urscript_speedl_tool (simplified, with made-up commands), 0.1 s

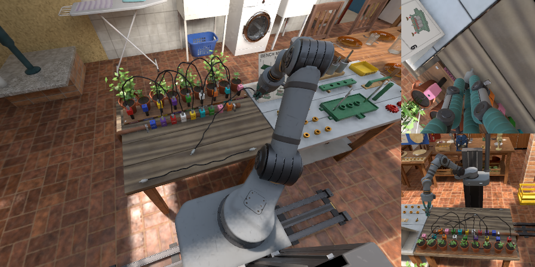R 314 631 720, -6 92 39, 37 38 -85, 10. Base. Head -17 54. Camera 790, 0 81 59, 100 0 0

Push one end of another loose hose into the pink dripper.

speedl(in_tool([-0.005, -0.177, 0.090, 0.64, -0.15, 0.77]), a=5)
rq_move(255)
set_base([0.000, 0.000, 0.00])
set_head([0.00, 0.00])
